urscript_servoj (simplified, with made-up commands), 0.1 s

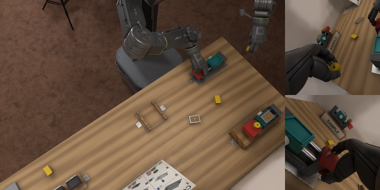R joints 102 31 -124 126 33 -77 110, 486 -94 867, 18 -9 -98, 98 1 18, 57, tips 12 5 105, 20 75 105, 5 75 105, -9 36 47, -18 35 43. L joints 107 50 -111 107 78 -38 25, 560 131 958, 11 -4 -99, -76 64 -11, 17, tips 13 -25 105, 20 -55 105, 5 -54 105, -8 -36 47, -18 -35 43. Torso joints 665. Base. Camera 789 -659 1955, -31 23 -92, 59 80 0
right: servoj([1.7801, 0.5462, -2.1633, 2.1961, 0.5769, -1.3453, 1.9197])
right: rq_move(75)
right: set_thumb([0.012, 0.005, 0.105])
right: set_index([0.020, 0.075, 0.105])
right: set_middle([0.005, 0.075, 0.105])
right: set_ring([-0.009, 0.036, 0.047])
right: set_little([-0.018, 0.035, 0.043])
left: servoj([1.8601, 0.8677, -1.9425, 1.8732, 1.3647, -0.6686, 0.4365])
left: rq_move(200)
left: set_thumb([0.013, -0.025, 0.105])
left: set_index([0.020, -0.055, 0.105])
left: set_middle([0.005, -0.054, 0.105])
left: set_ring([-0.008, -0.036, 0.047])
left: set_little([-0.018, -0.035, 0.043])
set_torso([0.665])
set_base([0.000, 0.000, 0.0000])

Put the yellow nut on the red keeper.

right: servoj([1.8317, 0.5580, -2.1531, 2.2173, 0.6257, -1.3386, 1.8994])
right: rq_move(47)
right: set_thumb([0.012, 0.001, 0.105])
right: set_index([0.020, 0.078, 0.105])
right: set_middle([0.005, 0.078, 0.105])
right: set_ring([-0.009, 0.034, 0.049])
right: set_little([-0.018, 0.035, 0.044])
left: servoj([1.8587, 0.8274, -1.9384, 1.9174, 1.2289, -0.7137, 0.6542])
left: rq_move(247)
left: set_thumb([0.014, -0.039, 0.101])
left: set_index([0.019, -0.047, 0.103])
left: set_middle([0.005, -0.049, 0.103])
left: set_ring([-0.008, -0.035, 0.048])
set_base([0.000, 0.000, 0.0004])
